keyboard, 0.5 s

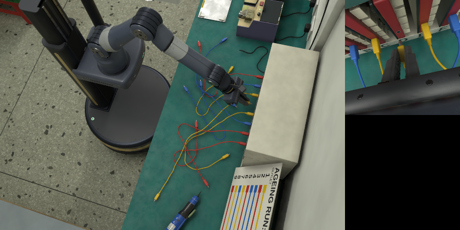R 157 1414 609, 58 79 -19, -30 -1 -95, 11. Base. Camera 2248, -11 92 37, 99 11 0

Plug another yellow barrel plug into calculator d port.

> d4 f2 s1 x11
